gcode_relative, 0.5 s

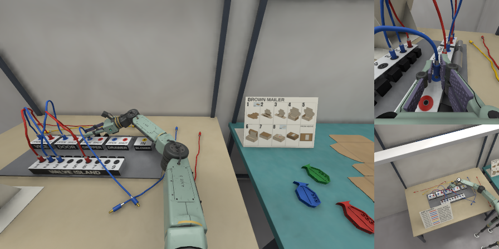R 767 535 88, -30 92 -23, 95 31 0, 14. Base. Camera 244 2 516, 82 2 -57, 3 -100 0

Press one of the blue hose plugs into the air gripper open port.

G91 G1 X-0.8 Y1.4 Z-27.1 A-1.9 B-0.7 C0.0 S0.0
